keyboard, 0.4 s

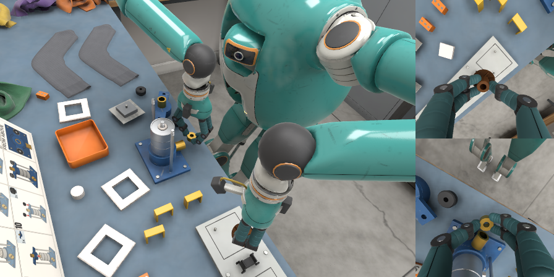R 26 588 528, 0 100 0, 89 0 -47, 14, tips 0 -15 144, 12 15 146, -12 16 146. L 135 507 230, 0 100 0, 30 0 95, 11, tips 0 14 144, 12 -14 146, -12 -14 146. Base. Camera 629, 9 75 66, 99 -12 0

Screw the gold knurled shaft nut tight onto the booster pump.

R> a8 r48 s6 q16 x14 L> x11
